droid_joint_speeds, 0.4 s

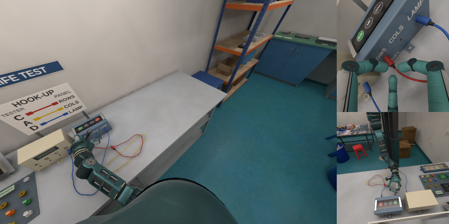R joints -74 18 90 135 29 30, 336 548 56, 54 51 -67, -27 -64 -72, 22, tips 0 -19 136, 17 10 137, -17 10 136. Torso joints 588. Base. Camera 108 15 682, 66 12 -74, 18 -98 0

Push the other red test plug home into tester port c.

[-0.05, -0.18, 0.24, -0.36, -0.09, 0.34, 0.84, 0.000, 0.000, 0.000, 0.000, 0.000, 0.000, 0.000, 0.000, 0.000, 0.000, 0.000, 0.000, 0.000]
